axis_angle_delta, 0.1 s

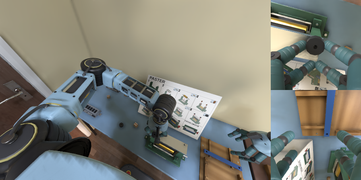R 456 -325 141, 0 24 -97, -100 0 0, 66, tips 19 -41 131, 19 41 131, -19 41 131, -19 -41 131. L 336 38 148, 0 0 -100, -24 97 0, 24, tips 19 19 131, 19 -21 131, -19 -8 127, -19 6 127. Base. Camera 125 37 636, 62 34 -71, 48 -88 0

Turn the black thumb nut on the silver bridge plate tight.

right position: 0.0 0.0 0.0; rotation: -0.99 0.12 -0.02 0.1; gripper: 6.6; thumb: 0.0 0.0 0.0; index: 0.0 0.0 0.0; middle: 0.0 0.0 0.0; ring: 0.0 0.0 0.0
left position: -0.3 0.7 0.1; rotation: 0.00 0.00 1.00 26.3; gripper: 3.0; thumb: 0.0 0.4 0.0; index: 0.0 -0.4 0.0; middle: 0.0 -0.4 0.0; ring: 0.0 0.4 0.0
